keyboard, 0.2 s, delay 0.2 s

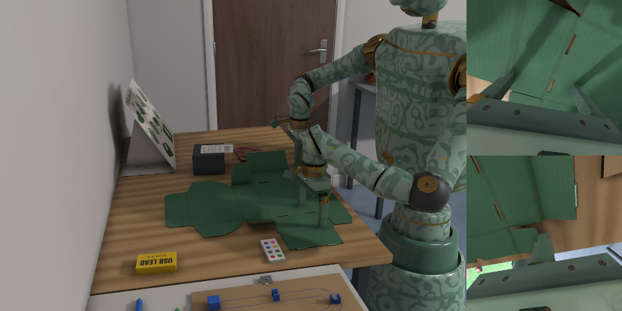R 212 554 1307, 0 100 2, -19 -2 98, 0. L 203 580 988, -1 100 0, -29 0 96, 110. Base. Camera 595, -1 38 93, 100 3 0

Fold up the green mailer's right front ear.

R> d5 r8 s26
